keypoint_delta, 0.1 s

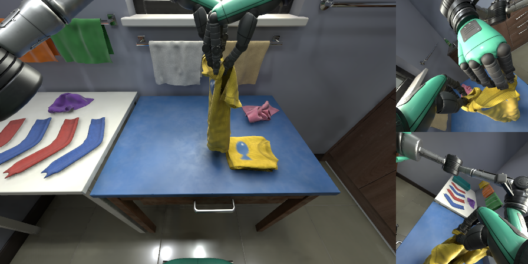R 43 116 303, -17 99 2, -98 -17 13, 0, tips 14 36 125, 21 50 125, 4 52 126, -12 47 122, -27 49 110. L 40 118 417, 16 99 2, -98 16 -14, 0, tips 17 -47 124, 23 -61 126, 2 -49 125, -12 -48 122, -28 -50 109. Base. Head 0 33. Camera 1219, 0 71 70, 100 0 0

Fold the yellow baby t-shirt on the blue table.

R495513500502501501502501501t506539479i497478489m501488494r500501500l500500500 L497513500t503467480i497523491m503509495r500500500l500499500 B500500500
